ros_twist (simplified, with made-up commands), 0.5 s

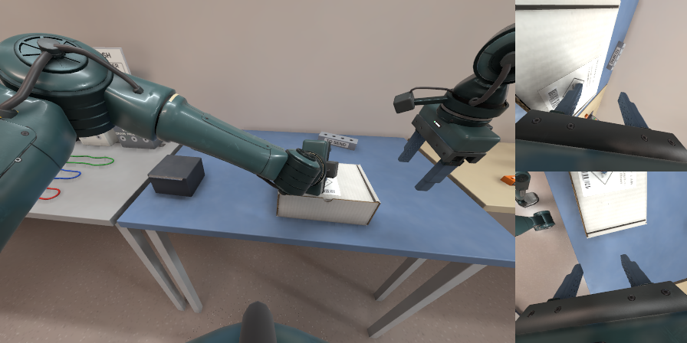R 420 -319 1024, 17 -2 -99, 98 -10 17, 69. L 506 -170 978, 73 -53 -44, 47 -8 88, 65. Base. Head 0 37. Camera 116 0 1251, 80 0 -60, 0 -100 0

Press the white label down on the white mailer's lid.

right_twist: {linear: {x: 0.000, y: 0.000, z: 0.000}, angular: {x: 0.00, y: 0.00, z: 0.00}}
right_gripper: {position: 0.069}
left_twist: {linear: {x: -0.063, y: 0.008, z: 0.049}, angular: {x: 0.00, y: 0.00, z: 0.00}}
left_gripper: {position: 0.066}
cmd_vel: {linear: {x: 0.000, y: 0.000}, angular: {z: 0.000}}
head: {pan: 0.00, tilt: 0.00}
